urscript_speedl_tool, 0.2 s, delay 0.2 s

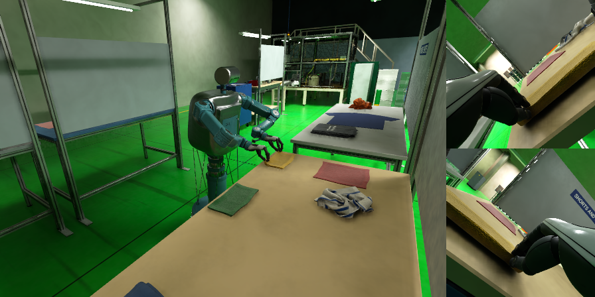R 262 602 1425, 47 82 -33, 67 -57 -48, 0, tips 16 36 124, 21 51 126, 7 51 124. L 380 602 1594, 46 82 -33, -67 57 47, 0, tips 15 -37 125, 21 -52 126, 4 -52 125. Base. Camera 1435, -1 34 94, 100 3 0

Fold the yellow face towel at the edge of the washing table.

speedl(in_tool([0.005, -0.001, -0.001, 0.00, 0.00, 0.00]), a=5) # right
rq_move(255) # right
set_thumb([0.000, 0.000, 0.000]) # right
set_index([0.000, 0.000, 0.000]) # right
set_middle([0.000, 0.000, 0.000]) # right
speedl(in_tool([0.000, 0.000, 0.000, 0.00, 0.00, 0.00]), a=5) # left
rq_move(255) # left
set_thumb([0.000, 0.000, 0.000]) # left
set_index([0.000, 0.000, 0.000]) # left
set_middle([0.000, 0.000, 0.000]) # left
set_base([0.000, 0.000, 0.00])
